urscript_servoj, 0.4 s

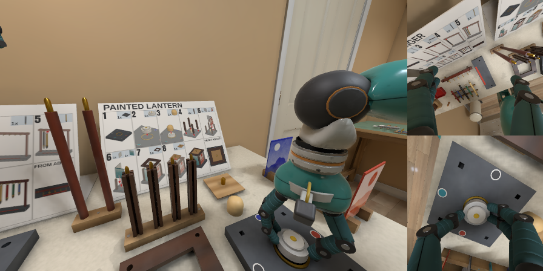R joints 75 53 -75 115 75 -82 20, 386 -137 48, -1 0 -100, 54 84 -1, 38, tips 0 -27 145, 12 28 146, -12 28 146. L joints 97 93 -61 94 -72 110 -62, 416 419 376, -1 0 -100, 1 -100 0, 126, tips 0 75 145, 12 -74 147, -12 -74 147. Torso joints 473. Base. Camera 201 7 291, 95 7 -29, 8 -100 0
servoj([1.3022, 0.9246, -1.3083, 1.9990, 1.3115, -1.4257, 0.3555]) # right
rq_move(178) # right
set_thumb([0.000, -0.027, 0.145]) # right
set_index([0.012, 0.028, 0.146]) # right
set_middle([-0.012, 0.028, 0.146]) # right
servoj([1.6944, 1.6259, -1.0578, 1.6328, -1.2600, 1.9210, -1.0827]) # left
rq_move(0) # left
set_thumb([0.000, 0.075, 0.145]) # left
set_index([0.012, -0.074, 0.147]) # left
set_middle([-0.012, -0.074, 0.147]) # left
set_torso([0.473])
set_base([0.000, 0.000, 0.0000])

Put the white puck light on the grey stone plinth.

servoj([1.2901, 0.9170, -1.3161, 1.9883, 1.2944, -1.4149, 0.3522]) # right
rq_move(208) # right
set_thumb([0.000, 0.004, 0.132]) # right
set_index([0.012, 0.002, 0.138]) # right
set_middle([-0.012, 0.003, 0.138]) # right
servoj([1.6945, 1.6250, -1.0579, 1.6314, -1.2605, 1.9213, -1.0832]) # left
set_base([0.000, 0.000, 0.0001])
